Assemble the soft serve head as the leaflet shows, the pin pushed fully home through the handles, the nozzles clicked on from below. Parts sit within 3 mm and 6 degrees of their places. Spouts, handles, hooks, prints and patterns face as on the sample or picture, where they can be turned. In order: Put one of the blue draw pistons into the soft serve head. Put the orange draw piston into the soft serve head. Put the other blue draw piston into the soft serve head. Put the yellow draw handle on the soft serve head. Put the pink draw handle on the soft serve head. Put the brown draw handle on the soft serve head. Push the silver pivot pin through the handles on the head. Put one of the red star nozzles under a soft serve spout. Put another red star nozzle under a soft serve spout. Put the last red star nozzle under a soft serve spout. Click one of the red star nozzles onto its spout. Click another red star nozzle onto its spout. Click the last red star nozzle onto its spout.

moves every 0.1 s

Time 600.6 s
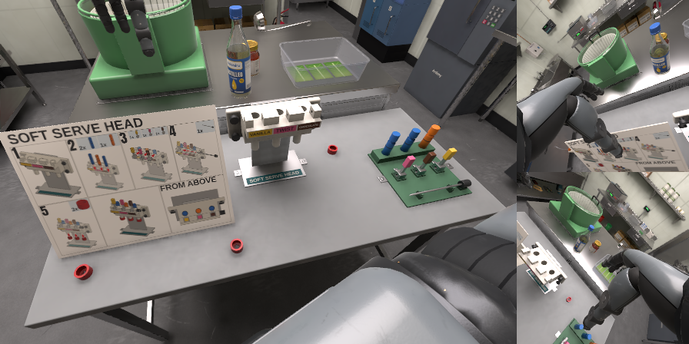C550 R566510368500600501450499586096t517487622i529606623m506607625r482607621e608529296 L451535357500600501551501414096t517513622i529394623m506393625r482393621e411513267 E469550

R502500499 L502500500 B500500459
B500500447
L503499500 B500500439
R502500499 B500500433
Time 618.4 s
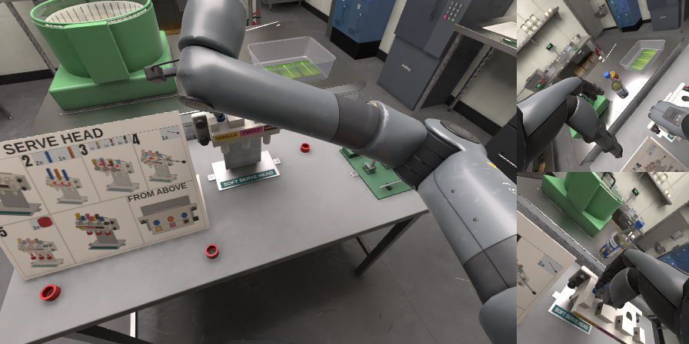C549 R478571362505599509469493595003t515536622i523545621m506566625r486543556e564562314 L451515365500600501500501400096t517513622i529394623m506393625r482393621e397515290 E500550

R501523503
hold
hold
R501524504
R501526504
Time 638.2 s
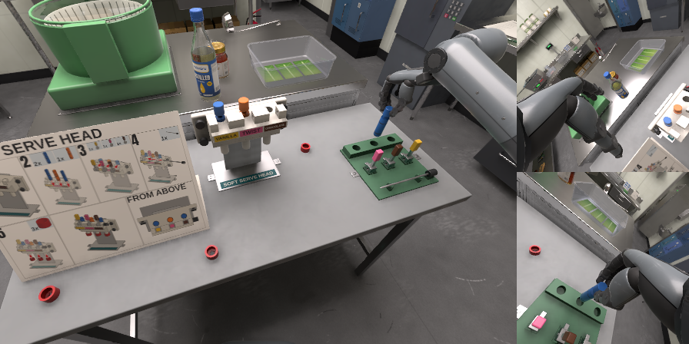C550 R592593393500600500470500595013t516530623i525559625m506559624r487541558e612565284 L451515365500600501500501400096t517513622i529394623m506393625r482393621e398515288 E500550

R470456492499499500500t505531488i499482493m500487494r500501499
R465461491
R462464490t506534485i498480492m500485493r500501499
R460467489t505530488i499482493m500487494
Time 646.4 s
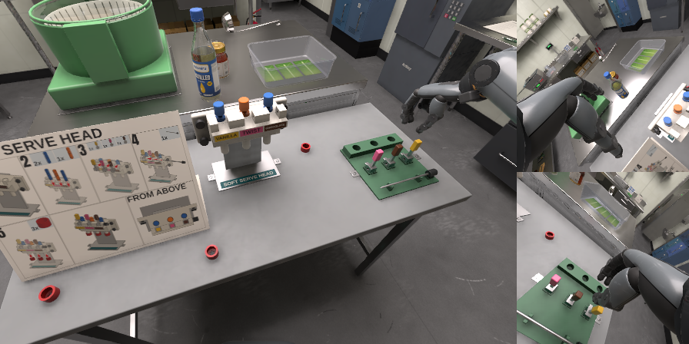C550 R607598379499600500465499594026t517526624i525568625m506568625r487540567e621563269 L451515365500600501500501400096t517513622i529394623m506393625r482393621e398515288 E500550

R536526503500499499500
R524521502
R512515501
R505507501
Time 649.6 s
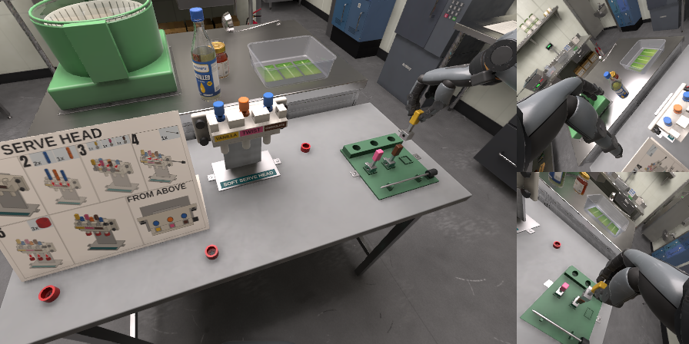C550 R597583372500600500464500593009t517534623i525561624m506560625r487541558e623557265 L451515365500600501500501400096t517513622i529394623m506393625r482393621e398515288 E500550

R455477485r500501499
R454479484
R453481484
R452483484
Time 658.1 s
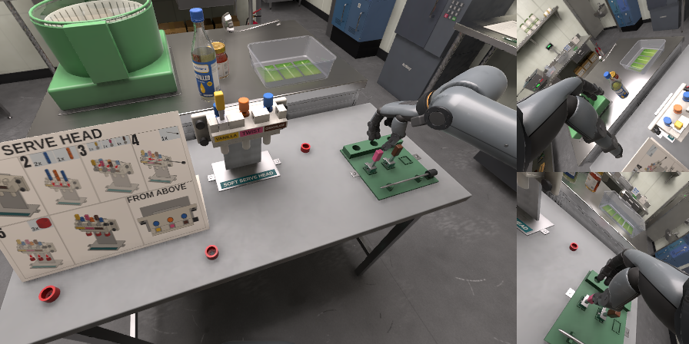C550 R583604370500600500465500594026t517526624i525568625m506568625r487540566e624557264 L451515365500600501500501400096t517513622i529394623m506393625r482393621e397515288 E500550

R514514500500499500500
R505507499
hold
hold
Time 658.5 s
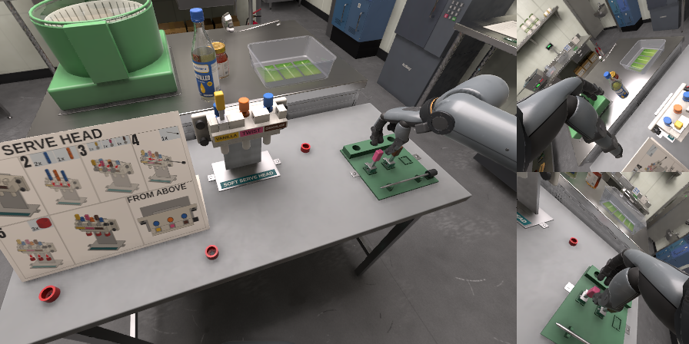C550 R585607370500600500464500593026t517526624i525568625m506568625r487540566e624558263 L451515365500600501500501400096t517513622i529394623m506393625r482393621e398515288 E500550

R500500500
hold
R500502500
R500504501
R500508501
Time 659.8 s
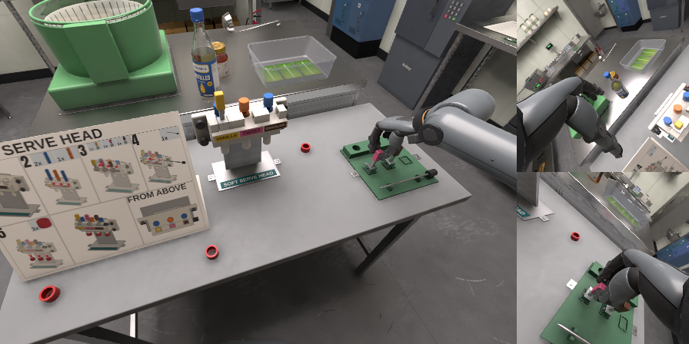C550 R586614370500600500464500593012t517532624i525561625m506560625r487540566e624561263 L451515365500600501500501400096t517513622i529394623m506393625r482393621e398515288 E500550

R501500500t500501500i500498500m500499500
Rt501507498i500497499m500498499
Rt501513496i500495498m500495497r500500497
R500500500t502517494i499492497m500493496
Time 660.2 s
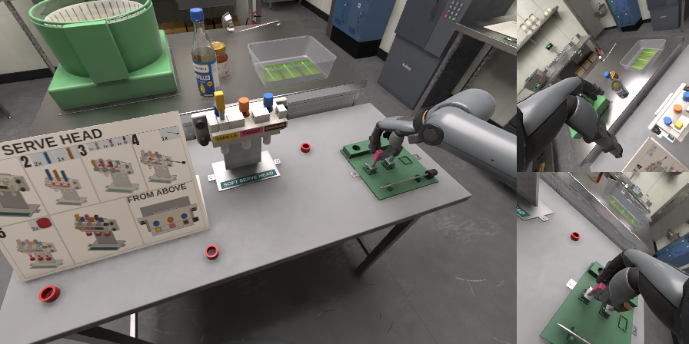C550 R586614371500600500464500593010t517533624i525560625m506559625r487540565e624561263 L451515365500600501500501400096t517513622i529394623m506393625r482393621e398515288 E500550

R500496500r500500497
R499489499t501517495i499490497m500491497r500500497
R496475498t501514496i499492497m500493497r500500497
R492463496t501511497i499493498m500494498
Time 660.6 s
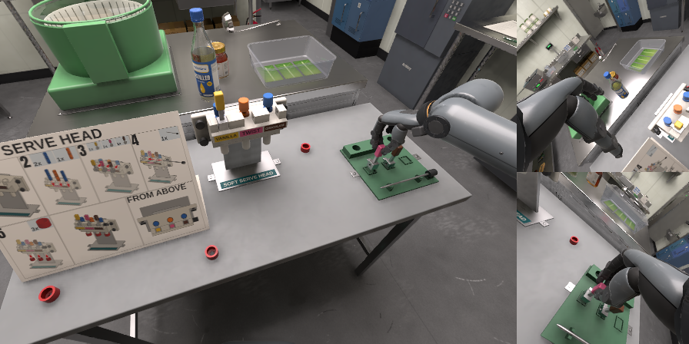C550 R584607370500600500464500593010t517533624i525560625m506559625r487540561e624559263 L451515365500600501500501400096t517513622i529394623m506393625r482393621e397515288 E500550

R484456493t501513496i499492498m500493497r500500497
R476457489t502515495i499492497
R469459486t502517494i499491496m500492496r500501497
R465463484499500500500
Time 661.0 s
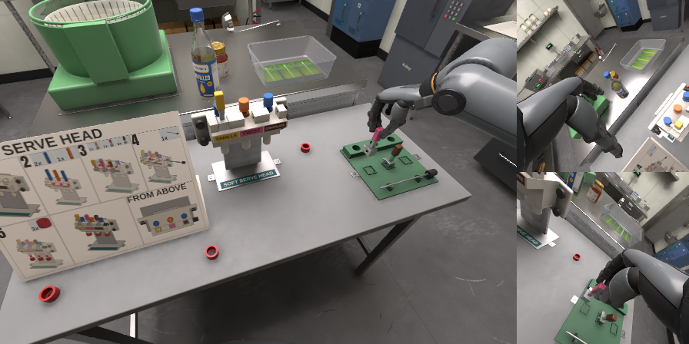C550 R573589365500600500464499593010t517533624i525560625m506559625r487541558e625552263 L451515365500600501500501400096t517513622i529394623m506393625r482393621e398515288 E500550

R462467484t502516495i499491497e498489508
R460470483r500501499
R458472483
R457473483500500500500
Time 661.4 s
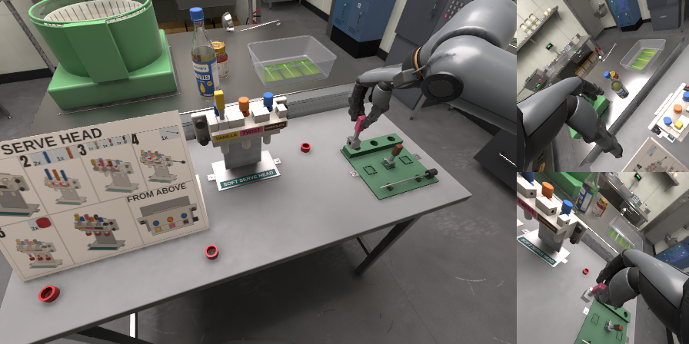C550 R555575358500600500464500593010t517533624i525560625m506559625r487542557e623549268 L451515365500600501500501400096t517513622i529394623m506393625r482393621e398515288 E500550

R456476483
R455478483
R454479483
R453480484
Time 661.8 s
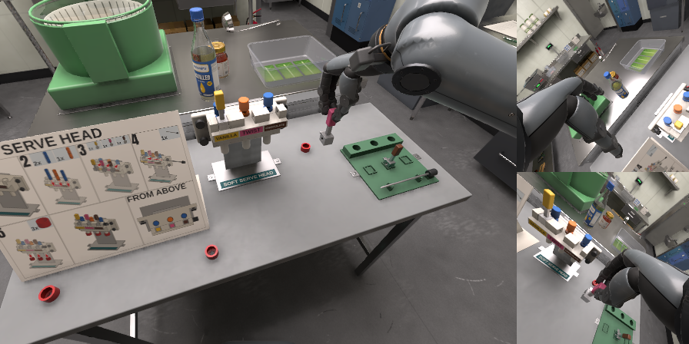C550 R535566350500600500464500593010t517533624i525560625m506559625r487542557e617550279 L451515365500600501500501400096t517513622i529394623m506393625r482393621e398515288 E500550

R452482485
R452483486
R451485488
R450488491500499499500
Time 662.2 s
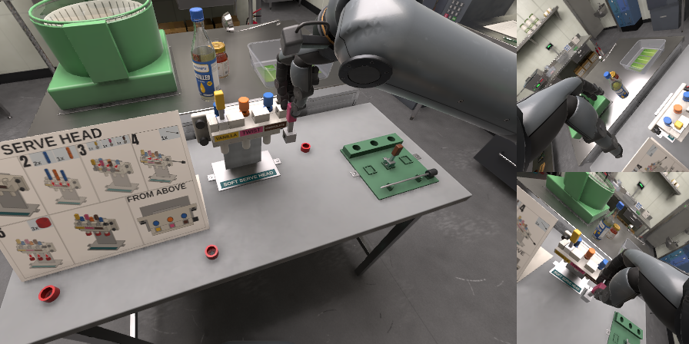C550 R513559345500600500464500593010t517533624i525560625m506559625r487542557e605548295 L451515365500600501500501400096t517513622i529394623m506393625r482393621e398515288 E500550

R455494498
R462498506500500500500
R476501513
R488502515
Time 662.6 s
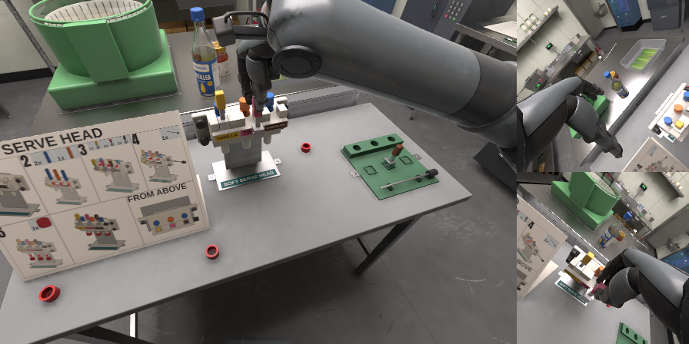C550 R500558348501600499464501593010t517533624i525560625m506559625r487542557e591546306 L451515365500600501500501400096t517513622i529394623m506393625r482393621e398515288 E500550

R495501512
R498500508
R498500503
hold
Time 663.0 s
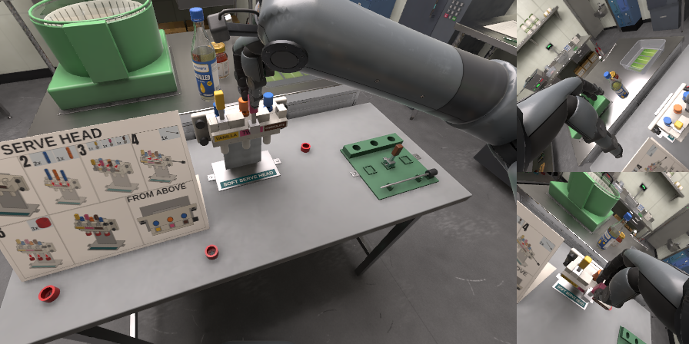C550 R498559351500600499464501593010t517533624i525560625m506559625r487542557e588546307 L451515365500600501500501400096t517513622i529394623m506393625r482393621e398515288 E500550

hold
hold
R500499501501498501500
R500499503501497501500
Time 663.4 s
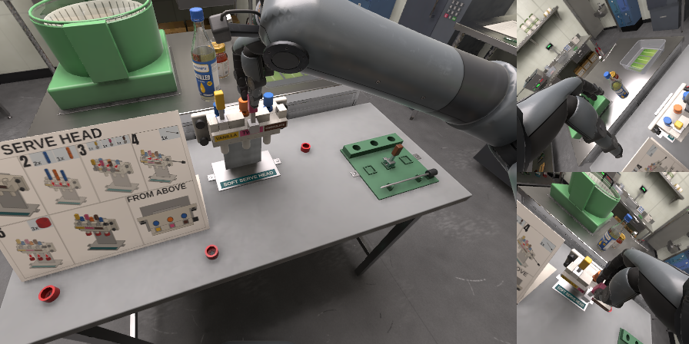C550 R498559352499600500462499593010t517533624i525560625m506559625r487542557e589547307 L451515365500600501500501400096t517513622i529394623m506393625r482393621e398515288 E500550

R499499504500497501500
R498499505500498501500
R498499505e500497501
R498500506
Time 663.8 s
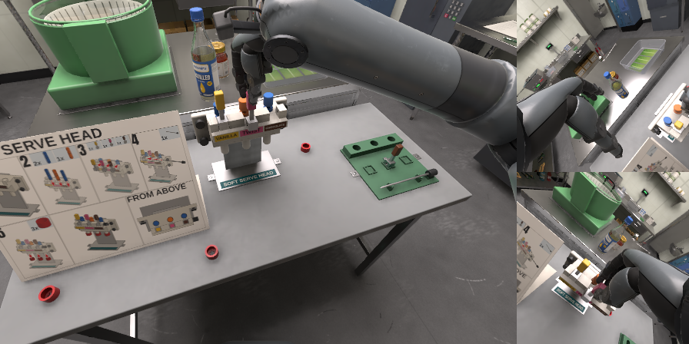C550 R497558354499600500460499592010t517533624i525560625m506559625r487542557e589547307 L451515365500600501500501400096t517513622i529394623m506393625r482393621e398515288 E500550

R498500507
R497501508
R497500509
R498500508
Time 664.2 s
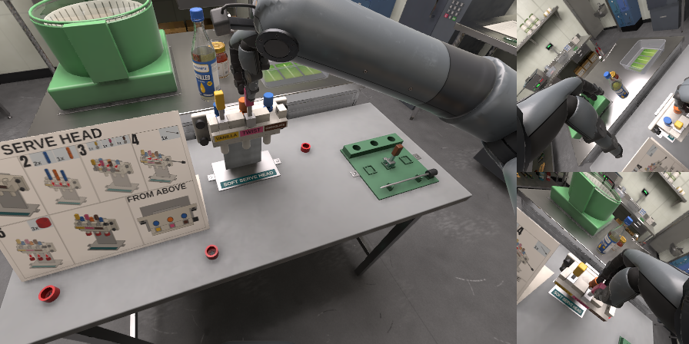C550 R496559358499600500460499592010t517533624i525560625m506559625r487542557e587546308 L451515365500600501500501400096t517513622i529394623m506393625r482393621e398515288 E500550

R498500505
R499500503
R500500502501499500500
hold
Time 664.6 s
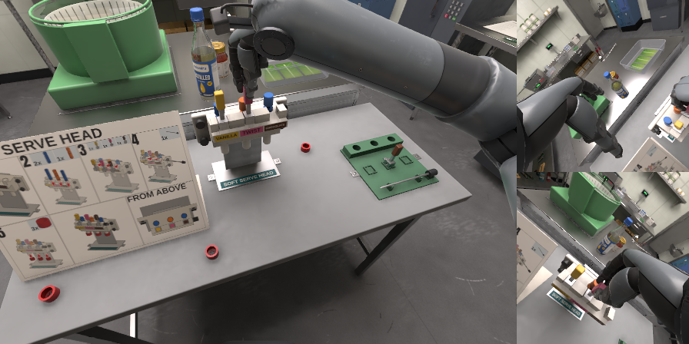C550 R496559359499600501459499591010t517533624i525560625m506559625r487542557e586546308 L451515365500600501500501400096t517513622i529394623m506393625r482393621e398515288 E500550

hold
hold
R500500499t500508498i500495499m500496499
Rt499500500i500499500m500499500
Rt500499500i500501500m500501500
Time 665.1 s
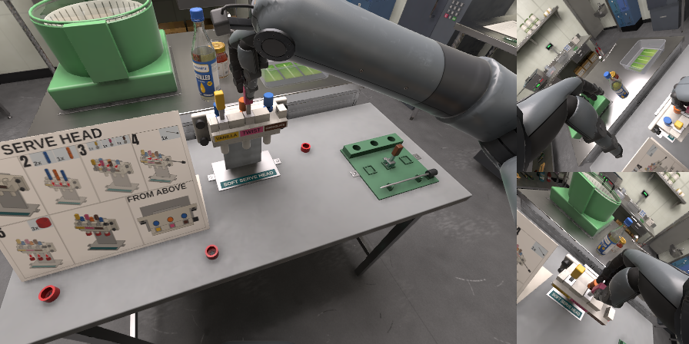C550 R496559359498600501459498591011t517532624i525560625m506559625r487542557e586546308 L451515365500600501500501400096t517513622i529394623m506393625r482393621e398515288 E500550

R500500500t500499500i500502500m500502500
Rt500499500i500503500m500502500
Rt500498500i500503500m500503500
Rt500493499i501506499m500507499r500499504
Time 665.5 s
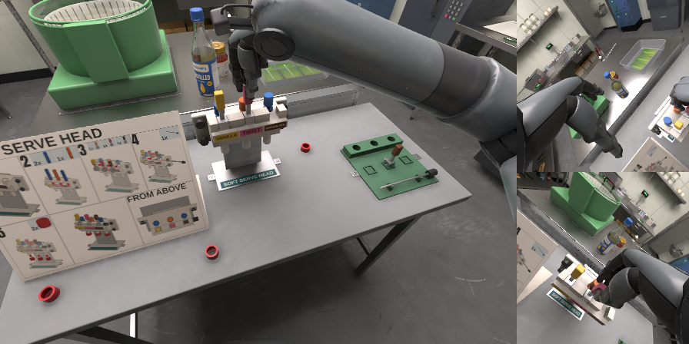C550 R496559359499600501459498591015t517531624i525563625m506561625r487542557e586546308 L451515365500600501500501400096t517513622i529394623m506393625r482393621e398515288 E500550

Rr500498506
Rt500496500i500504500r500498506
Rm500502500r500499506
hold
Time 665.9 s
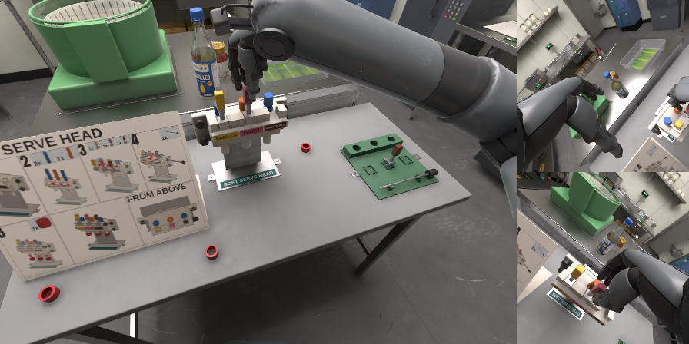C550 R496559359499600501459498591027t517525624i525568625m506568624r487540563e586546308 L451515365500600501500501400096t517513622i529394623m506393625r482393621e398515288 E500550

hold
R500495500
R501490500r500500501
R505485502
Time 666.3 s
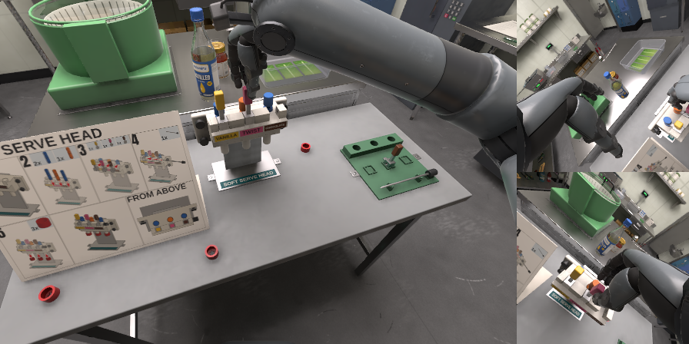C550 R496557359499600501459499591027t517525624i525568625m506568624r487540566e586545308 L451515365500600501500501400096t517513622i529394623m506393625r482393621e398515288 E500550

R513483506500501500500
R529494510
R542507512
R549515512499501500500
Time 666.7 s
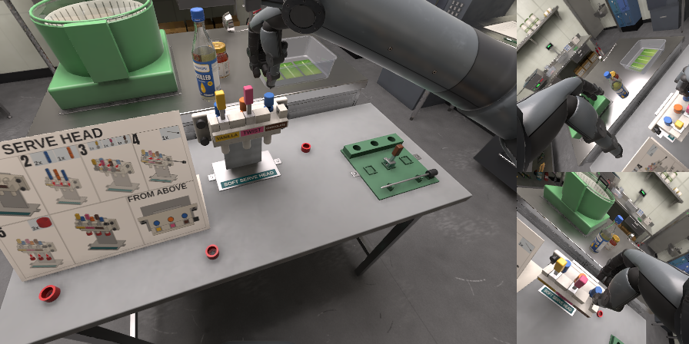C550 R507555363499600501460499592027t517525624i525568625m506568624r487540567e593546305 L451515365500600501500501400096t517513622i529394623m506393625r482393621e398515288 E500550

R550518511
R547520509e531508475
R546520508e529504474
R547520508
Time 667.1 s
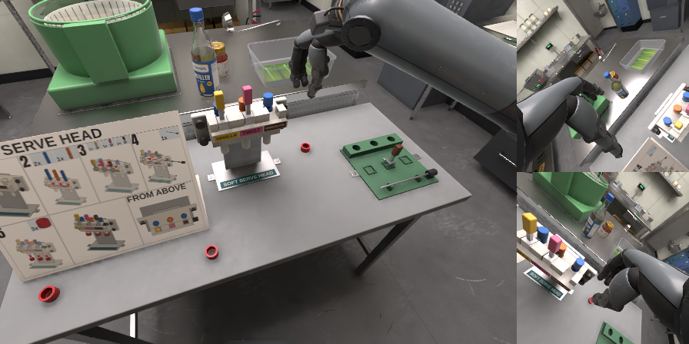C550 R529563367499600500461499592027t517525624i525568625m506568624r487540567e606549294 L451515365500600501500501400096t517513622i529394623m506393625r482393621e398515288 E500550

R547522507
R547523507500501500500
R546523507
R546523507
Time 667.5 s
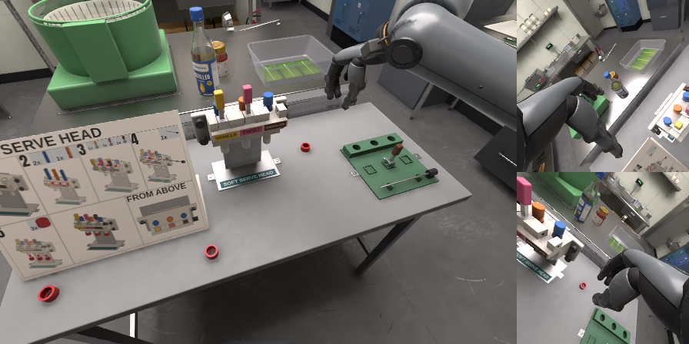C550 R549573370499600501461499592027t517525624i525568625m506568624r487540567e616551282 L451515365500600501500501400096t517513622i529394623m506393625r482393621e398515288 E500550

R545524507
R546525506499501500500
R545525506
R545525506
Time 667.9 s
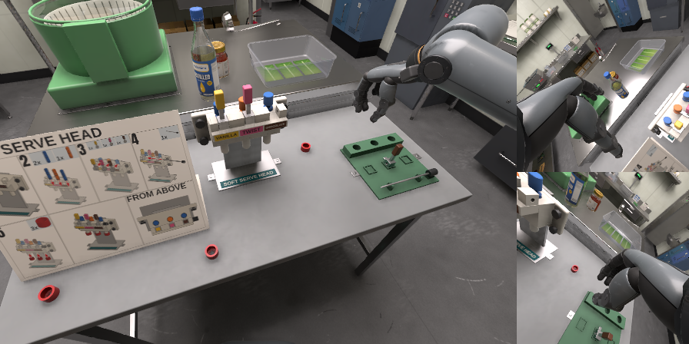C550 R570584373499600500462500593027t517525624i525568625m506568624r487540567e621552272 L451515365500600501500501400096t517513622i529394623m506393625r482393621e398515288 E500550

R545527505500501499500
R544528504e505499488
R543528504
R540528503500501500500
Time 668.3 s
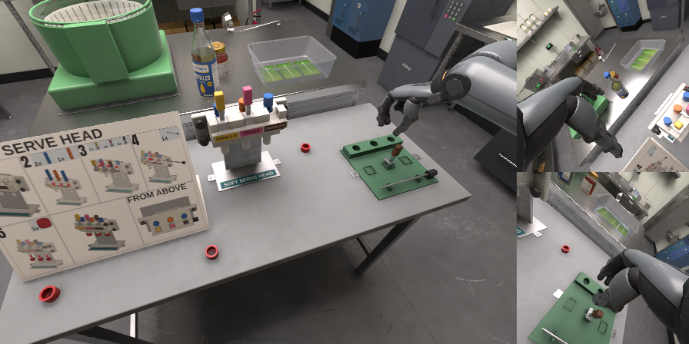C550 R589596375500600500463500593027t517525624i525568625m506568624r487540567e623553267 L451515365500600501500501400096t517513622i529394623m506393625r482393621e398515288 E500550

R536528501
R525522500
R514515499500501499500
R505507499
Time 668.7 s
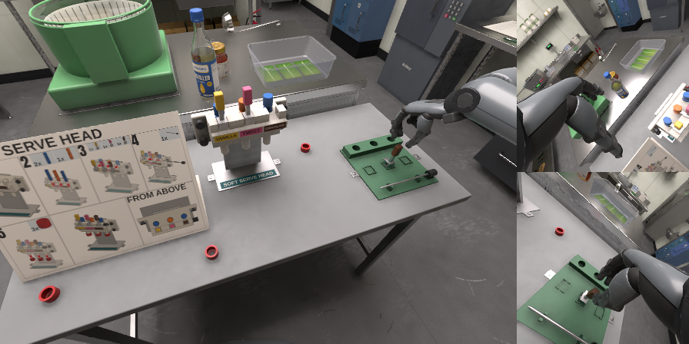C550 R601606375500600499464501593027t517525624i525568625m506568624r487540567e624556265 L451515365500600501500501400096t517513622i529394623m506393625r482393621e397515288 E500550

hold
hold
R500500500
hold
R500502501501501500500
